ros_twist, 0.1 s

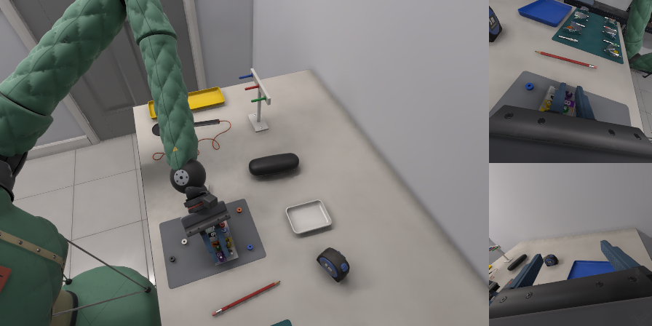R 753 -376 235, 82 56 -15, 55 -83 -11, 110. L 600 -18 33, 26 -80 -53, -95 -31 0, 19. Camera 632 -258 710, 8 60 -80, 99 -14 -1

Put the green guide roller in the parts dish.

right_twist: {linear: {x: 0.000, y: 0.000, z: 0.000}, angular: {x: 0.00, y: 0.00, z: 0.00}}
right_gripper: {position: 0.110}
left_twist: {linear: {x: -0.010, y: 0.033, z: 0.046}, angular: {x: 0.00, y: 0.00, z: 0.00}}
left_gripper: {position: 0.019}
